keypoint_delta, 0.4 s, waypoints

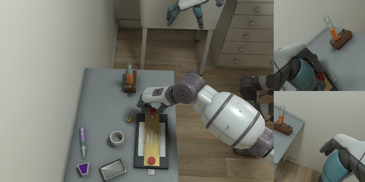R 219 877 1009, 0 100 0, -98 0 20, 119, tips 21 -14 152, 30 130 154, 6 130 155. L 66 982 618, 0 100 1, 96 0 -29, 19, tips 22 -37 153, 33 -77 154, 9 -76 154. Base. Camera 1054, 0 81 59, 100 0 0

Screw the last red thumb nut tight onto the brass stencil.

R500500500t500500500 L495504481485499502513500492t499491498i500504499m499505499
